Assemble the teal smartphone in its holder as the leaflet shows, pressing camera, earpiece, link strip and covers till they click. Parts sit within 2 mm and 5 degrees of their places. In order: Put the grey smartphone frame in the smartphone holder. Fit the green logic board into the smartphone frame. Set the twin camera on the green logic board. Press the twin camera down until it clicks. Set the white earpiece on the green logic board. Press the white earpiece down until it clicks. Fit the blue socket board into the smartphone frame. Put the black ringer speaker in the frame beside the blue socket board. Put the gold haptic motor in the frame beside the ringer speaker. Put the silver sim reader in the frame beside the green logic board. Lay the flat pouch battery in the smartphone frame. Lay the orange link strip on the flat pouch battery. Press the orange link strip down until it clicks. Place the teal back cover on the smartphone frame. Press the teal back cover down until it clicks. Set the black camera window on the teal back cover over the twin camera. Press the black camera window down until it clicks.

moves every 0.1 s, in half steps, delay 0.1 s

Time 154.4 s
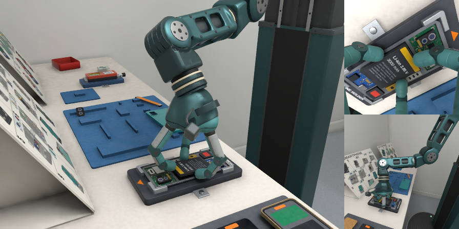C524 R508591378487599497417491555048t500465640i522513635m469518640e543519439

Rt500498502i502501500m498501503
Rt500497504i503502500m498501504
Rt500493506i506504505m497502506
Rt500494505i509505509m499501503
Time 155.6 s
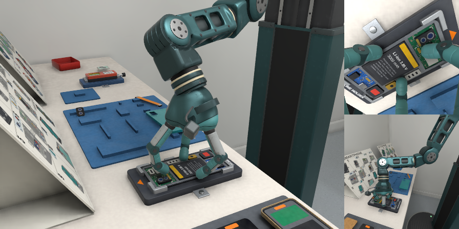C524 R508590378487599497417491555060t500462644i533519645m467519646e543519439

R500472500m499500500
R500468500m501499499
R501472502m501499498
R500482500
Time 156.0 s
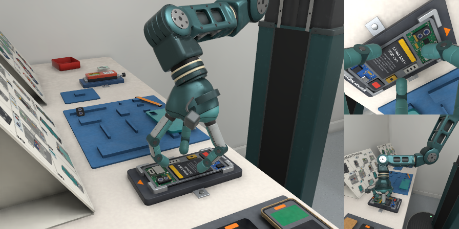C524 R508585378487599497417491555062t500461645i533519645m465520647e543519440

hold
hold
hold
R496500515500504500500t500504495i495497493m505497493
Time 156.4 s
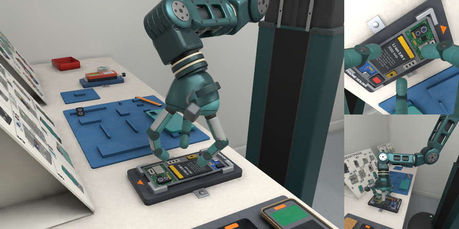C524 R508583378487599497417491555061t500461645i533519645m466519645e543519440

R490500537499512498500t500511491i490494492m510494491
R483502571498526496500t500511492i490494493m510494493
R479502595497538497500t500508496i491495497m509495497
R476504609497546497500t500504499
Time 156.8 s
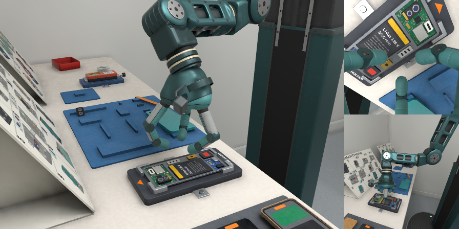C524 R505583388489599498425493565040t500471637i524514637m476514637e546520445

R474504613497550497500i495497500m505497500
R474504613497554497500t500502500i497498500
R474504613497556497500t500503500m502499500
R474504613499558498500t500505500
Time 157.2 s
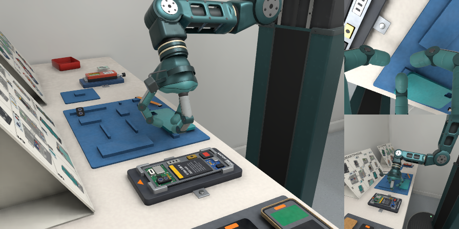C524 R500584411491600498453497588029t500475637i518511637m481511637e555523457

R472504613499560498500t500505498i497498498m503498498
R474502613499562498500t500502500i500500499m500500499
R472502615499562498500t500501500
R472504615499560498500i501501501
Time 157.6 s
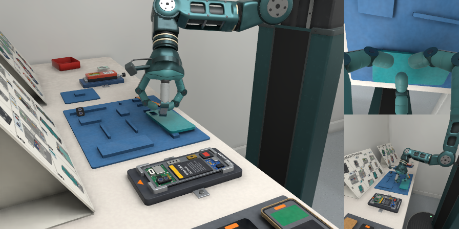C524 R494584438492600500499500600024t500479636i517510636m482510636e564523460

R472504613501558497500m500500501
R472504613501556497500
R472504613501552497500
R471504612501550497500
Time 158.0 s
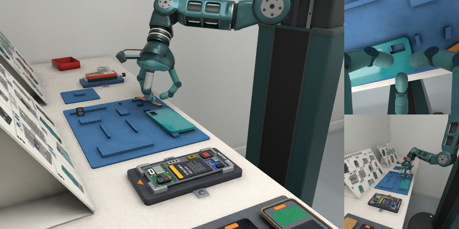C524 R489585461495600501538501593025t500479637i518510637m482510637e562523459

R473502606502544499500
R478502584502532499500
R486502557502520499500
R493500527
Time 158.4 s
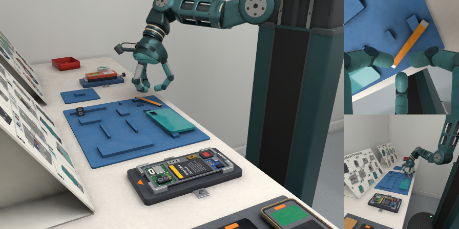C524 R485585477496600502558501581025t500479637i518510637m482510637e557523461

hold
R500500500501500502500
R499500498
hold
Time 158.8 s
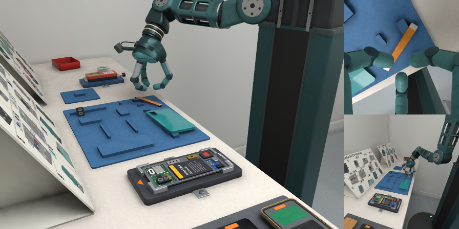C524 R484586479496600502560501580025t500479637i518510637m482510637e556523462

hold
hold
R496512502499500498500
R495526504
R494540505499502498500
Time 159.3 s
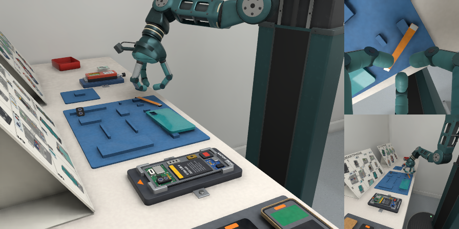C524 R484587479496600502560501580025t500479637i518510637m482510637e555523462

R495544504497502499500
R495536504497500499500
R497524503
R500512500
